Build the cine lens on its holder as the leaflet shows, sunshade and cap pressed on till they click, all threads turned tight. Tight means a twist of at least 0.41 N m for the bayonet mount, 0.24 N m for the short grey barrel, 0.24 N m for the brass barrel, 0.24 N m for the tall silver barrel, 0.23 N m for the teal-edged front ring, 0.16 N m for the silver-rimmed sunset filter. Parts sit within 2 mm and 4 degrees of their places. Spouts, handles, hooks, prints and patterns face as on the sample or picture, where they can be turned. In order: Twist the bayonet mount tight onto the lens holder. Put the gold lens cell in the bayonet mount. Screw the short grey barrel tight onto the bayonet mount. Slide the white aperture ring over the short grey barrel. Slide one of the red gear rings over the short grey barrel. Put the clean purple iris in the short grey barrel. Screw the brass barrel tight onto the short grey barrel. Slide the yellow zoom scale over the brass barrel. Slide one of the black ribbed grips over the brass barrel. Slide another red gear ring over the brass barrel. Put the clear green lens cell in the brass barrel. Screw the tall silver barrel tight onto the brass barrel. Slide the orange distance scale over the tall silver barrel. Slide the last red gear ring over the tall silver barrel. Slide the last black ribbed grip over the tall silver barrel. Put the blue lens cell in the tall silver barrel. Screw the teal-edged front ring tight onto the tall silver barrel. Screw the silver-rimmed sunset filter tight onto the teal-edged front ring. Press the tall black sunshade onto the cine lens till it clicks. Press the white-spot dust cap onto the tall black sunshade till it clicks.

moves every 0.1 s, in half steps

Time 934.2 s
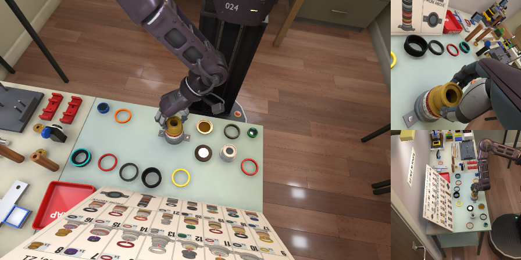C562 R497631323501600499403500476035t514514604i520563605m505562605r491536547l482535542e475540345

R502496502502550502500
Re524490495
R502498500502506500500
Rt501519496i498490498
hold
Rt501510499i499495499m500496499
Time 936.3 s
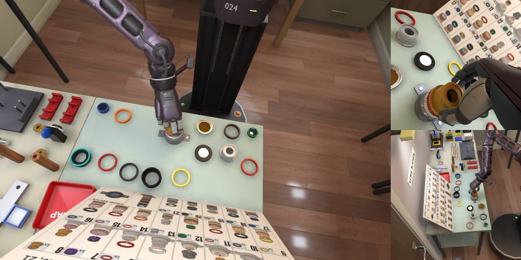C562 R497631323499600500533500406048t513509605i520570605m505570605r492534555l482532550e445545368

R502498498500422498500e475510533
R504500500500432498500
R502498500500442500500
R502498500500450500500
R502498498498456500500e498508500
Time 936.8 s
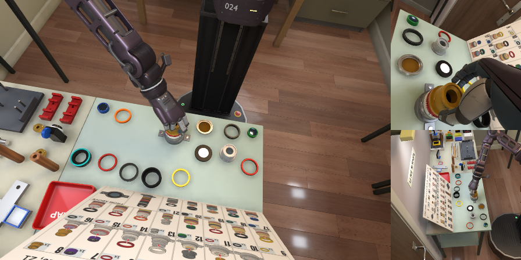C562 R498631322500600501575501434048t513509605i520570605m505570605r492534555l482532550e442545372

R502500498498458500500
R504500500500456500500e477558515
R504500504500438500500e477586513
R502500504500416500500
R502500504500396500500
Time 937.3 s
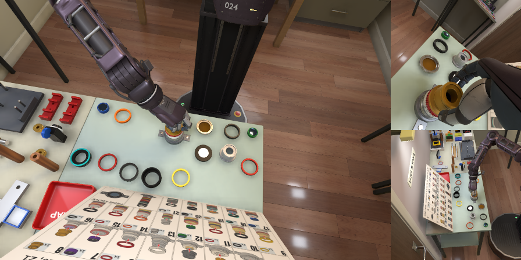C562 R497631322499600500598501480048t513509605i520570605m505570605r492534555l482532550e438559373

R506498501500388500500
R506498501500384500500e545524435
R504498504500384500500e556510427
R502498504500382500500
R502500504500382500500
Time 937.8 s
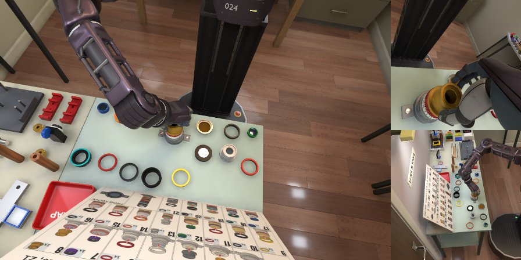C562 R498631323501600500573500569048t513509605i520570605m505570605r492534555l482532550e449565358

R500500504500394500500
R500498502500410502500e592410438
R498496500498440502500e572426458
R500498500498470502500
hold
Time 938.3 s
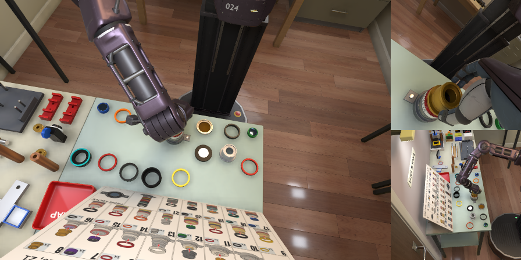C562 R498631323500600500527500596048t513509605i520570605m505570605r492534555l482532550e466552346

hold
hold
R504498502500502500500t500504500i500495500m500495500
R504498502500504500500
Rt500504500i500495500m500495500
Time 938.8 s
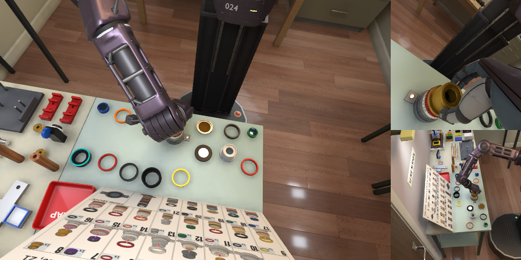C562 R498631323500600500528500596041t513512605i520566605m505566605r492534555l482532550e466552346

R500500502t500504500i500495500m500495500
Rt500504500i500495500m500495500
Rt500499500i501500500m500495500
Rt500505499i500498499m500498499
R502500502500504500500t501512498i499495499m500496498r500500498l500501499
R502500500500526500500t501517497i499492499m500494498l501500498
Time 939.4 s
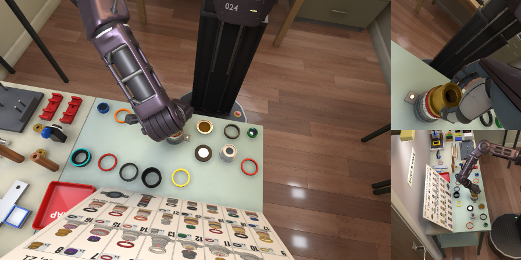C562 R498631323500600500530500595037t512514604i520564605m505562605r492534554l482533549e465552346

R502498502500552500500t501513498i499494499m500494498r500500497
R502498502500584500500t502514498i499493499m500493498l501500498e438518541
R502500502500604500500i499492499r500500498l500500498e416536561
R502500500500614500500r500500498l500500498e408544578
R502498500500616500500t502517497i499492499m500492498r500500498l500500498e417536584
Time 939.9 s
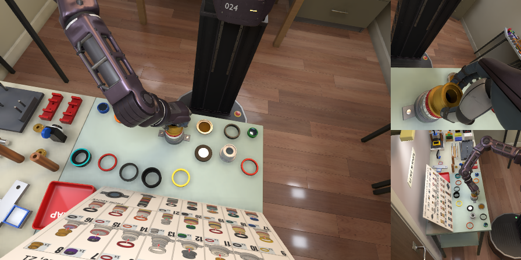C562 R498631322500600500587500549036t512514604i520563605m505562605r492534551l482533546e451558357

R502498500500618500500t502518497i499491499r500500498
R502498500500616500500t503519496i499491498m500491498r500500498l500501498
R500498500500608500500r500501498e459486563
R500500500500600500500
R502500500500586500500
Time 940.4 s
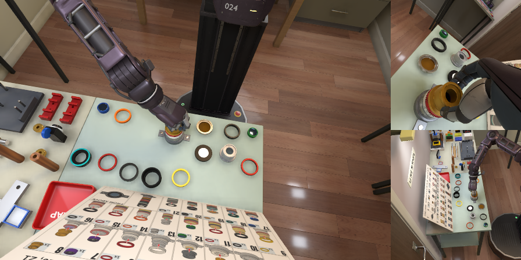C562 R497631322499600500592501462035t513515604i520563605m505562605r492535548l482534544e439557373

R502498502500568500500
R502498502500556498500i499490498r499501499l500501499e506462501
R504500504500550498500e490510515
R504500502500552500500e477552527
R502500502500570502500e470586535
